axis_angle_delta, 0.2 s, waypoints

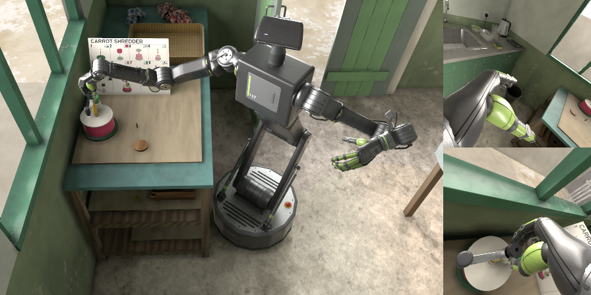R 471 -702 248, 1 0 -100, 4 -100 0, 24, tips 13 28 124, 24 66 125, 6 67 125, -10 40 63, -21 39 57. L 233 415 456, 12 -86 -50, -99 -14 1, 96, tips 15 12 123, 21 -106 124, 4 -106 125, -13 -107 122, -28 -104 102. Base. Camera 1261 615 1575, -53 -37 -77, -60 80 3

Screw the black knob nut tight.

right position: -0.1 -0.1 0.0; rotation: 0.05 0.02 -1.00 2.4; gripper: 0.9; thumb: 0.4 1.8 -0.5; index: -0.2 -0.9 -0.2; middle: 0.0 -1.0 -0.4; ring: 0.0 0.0 -0.4; little: 0.0 0.0 -0.3
left rotation: -0.29 -0.92 -0.25 0.1
base: 0.0 0.0 0.0
